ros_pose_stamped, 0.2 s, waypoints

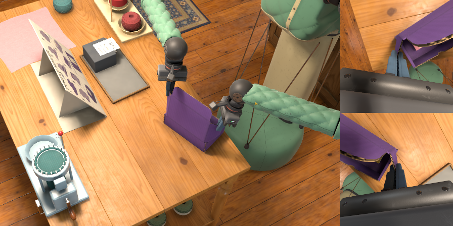R 750 -19 161, 20 16 -97, 83 -54 8, 2. L 694 227 162, 25 -7 -96, -53 -84 -8, 2. Base. Camera 1531 851 1641, -40 -43 -81, -79 61 6
right_pose: {position: {x: 0.7498, y: -0.0187, z: 0.1608}, orientation: {x: -0.869, y: -0.477, z: -0.128, w: 0.024}}
right_gripper: {position: 0.0017}
left_pose: {position: {x: 0.6944, y: 0.2268, z: 0.1617}, orientation: {x: -0.950, y: 0.281, z: -0.134, w: 0.002}}
left_gripper: {position: 0.0017}
base: {forward: 0.0000, left: 0.0000, turn_left: 0.000}

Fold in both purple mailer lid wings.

right_pose: {position: {x: 0.7380, y: -0.0114, z: 0.1574}, orientation: {x: -0.921, y: -0.357, z: -0.153, w: 0.019}}
right_gripper: {position: 0.0000}
left_pose: {position: {x: 0.6876, y: 0.2160, z: 0.1591}, orientation: {x: -0.976, y: 0.152, z: -0.157, w: 0.010}}
left_gripper: {position: 0.0002}
